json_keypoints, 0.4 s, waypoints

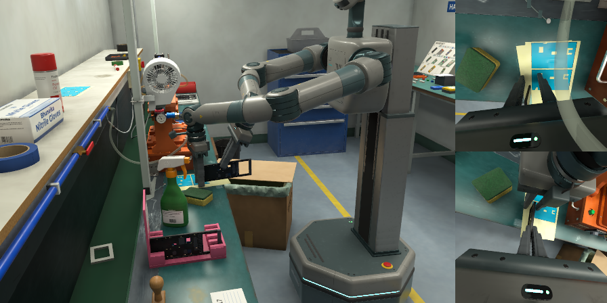R 635 231 78, 43 -14 -89, 11 -97 21, 5. L 728 232 14, -2 2 -100, 19 -98 -2, 35. Base. Camera 784 1659 632, -11 -94 -33, -99 13 -3
{"right": {"points": [583.2, 247.4, 184.8, 633.8, 242.8, 75.3, 636.5, 218.4, 80.5]}, "left": {"points": [730.3, 230.1, 133.5, 733.6, 205.3, 13.0, 723.0, 259.1, 14.1]}, "base": [0.0, 0.0, 0.000]}

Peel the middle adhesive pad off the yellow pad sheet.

{"right": {"points": [584.4, 247.6, 183.8, 635.1, 240.5, 74.8, 637.3, 221.0, 79.0]}, "left": {"points": [732.0, 229.4, 122.0, 733.0, 205.7, 1.2, 721.9, 259.8, 3.1]}, "base": [-0.2, 0.0, 0.000]}
